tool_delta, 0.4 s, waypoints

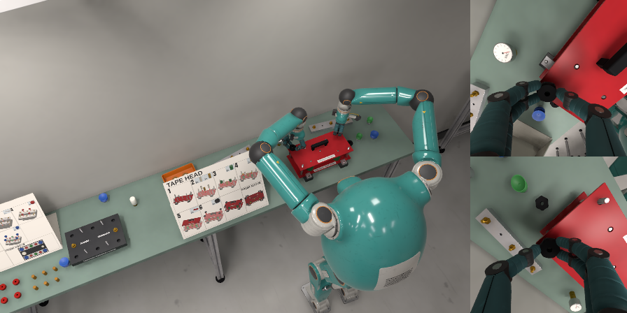R 437 1661 1242, 0 100 0, -29 0 -96, 22, tips 0 -20 144, 12 19 146, -12 19 146. L 214 1661 1147, -2 100 1, 85 2 -53, 22, tips 0 20 145, 12 -19 146, -12 -20 146. Base. Camera 2639, -3 83 55, 100 4 0

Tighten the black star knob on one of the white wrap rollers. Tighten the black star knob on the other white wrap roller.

R501502500500500607486t500517493i500488496m500486496 L499500502499500607486t500483493i500512496m500514495 B500500500
